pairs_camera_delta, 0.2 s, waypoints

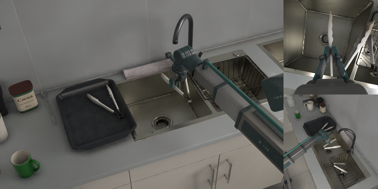R 151 -50 1719, -13 51 85, 85 -38 36, 9. Camera 1398, -6 -74 -67

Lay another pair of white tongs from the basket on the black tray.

position x=-74 y=+16 z=-9 rotation rx=-0.2 ry=-6.6 rz=-5.1 grip=-9
